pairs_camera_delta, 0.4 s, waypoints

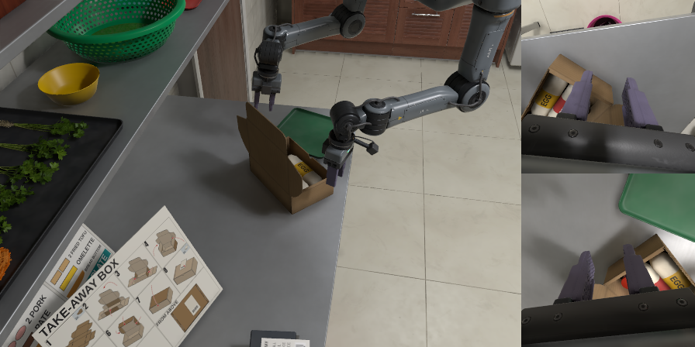R 10 -236 1704, -10 71 70, 99 9 5, 39. L 215 9 1422, -3 75 67, -51 56 -65, 40. Base. Camera 1155, -5 -74 -67

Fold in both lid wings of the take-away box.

R: position x=-78 y=+28 z=-30 rotation rx=-2.2 ry=-12.1 rz=-22.3 | L: position x=-62 y=+20 z=-28 rotation rx=+0.6 ry=+16.3 rz=+10.6 | base forward=+0 left=+0 turn_left=+0.0
